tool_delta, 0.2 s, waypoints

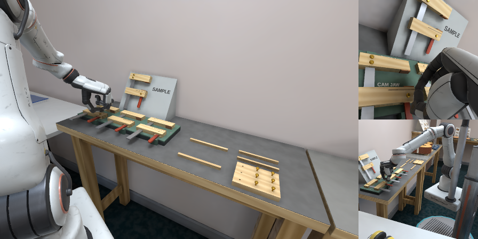R -347 338 763, 8 100 5, 85 -9 52, 0, tips 24 58 154, 27 74 156, 9 64 89, -15 61 80, -31 59 73. Base. Camera 392, 3 42 91, 100 -6 0

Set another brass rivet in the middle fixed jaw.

R470517501498500500501t500491501i499510501m500496512r501495510l501498506 B500500500
